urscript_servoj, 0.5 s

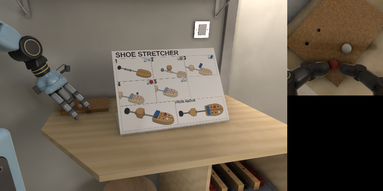R joints -55 71 -58 97 -119 -33 -70, 815 127 30, 32 -30 -90, -68 -74 0, 18, tips 0 -23 158, 30 125 157, 0 18 160, -30 125 157. Torso joints 629. Base. Camera 68 -206 318, 95 1 -31, 0 -100 -1
servoj([-0.9671, 1.2319, -1.0131, 1.6880, -2.0725, -0.5695, -1.2291])
rq_move(225)
set_thumb([0.000, -0.023, 0.158])
set_index([0.030, 0.125, 0.157])
set_middle([0.000, 0.018, 0.160])
set_ring([-0.030, 0.125, 0.157])
set_torso([0.629])
set_base([0.000, 0.000, 0.0000])

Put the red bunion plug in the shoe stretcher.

servoj([-0.9613, 1.2379, -1.0028, 1.6860, -2.0628, -0.5574, -1.2345])
rq_move(255)
set_thumb([0.000, -0.022, 0.156])
set_index([0.030, 0.118, 0.162])
set_middle([0.000, 0.010, 0.158])
set_ring([-0.030, 0.118, 0.162])
set_base([0.000, 0.000, -0.0001])
